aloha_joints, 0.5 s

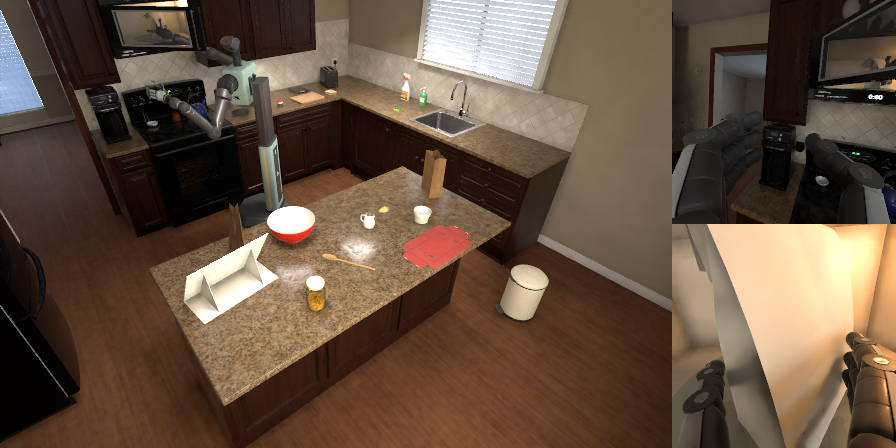R joints 104 17 -67 46 2 -76 148, 859 -343 1705, 72 -70 -1, -70 -72 1, 126, tips 0 -76 145, 23 74 147, 0 74 147, -23 74 146. L joints 8 31 54 120 -64 7 152, 532 442 1467, 88 -40 27, -42 -91 1, 47, tips 0 33 145, 23 -32 147, 0 -32 147, -23 -31 146. Torso joints 927. Base. Camera -1175 2983 2303, 13 -80 -59, -99 -15 0
[0.147, 0.546, 0.943, 2.093, -1.116, 0.128, 2.658, 0.37, 0.000, 0.033, 0.145, 0.023, -0.032, 0.147, 0.000, -0.032, 0.147, -0.023, -0.031, 0.146, 1.821, 0.301, -1.172, 0.809, 0.027, -1.329, 2.582, 1.00, 0.000, -0.076, 0.145, 0.023, 0.074, 0.147, 0.000, 0.074, 0.147, -0.023, 0.074, 0.146, 0.927, 0.000, 0.000, 0.000]

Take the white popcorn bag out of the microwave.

[0.147, 0.546, 0.943, 2.092, -1.115, 0.129, 2.658, 0.37, 0.000, 0.033, 0.145, 0.023, -0.032, 0.147, 0.000, -0.031, 0.147, -0.023, -0.031, 0.147, 1.832, 0.271, -1.173, 0.707, 0.031, -1.255, 2.576, 1.00, 0.000, -0.076, 0.145, 0.023, 0.074, 0.147, 0.000, 0.073, 0.147, -0.023, 0.074, 0.146, 0.927, 0.000, 0.000, 0.000]
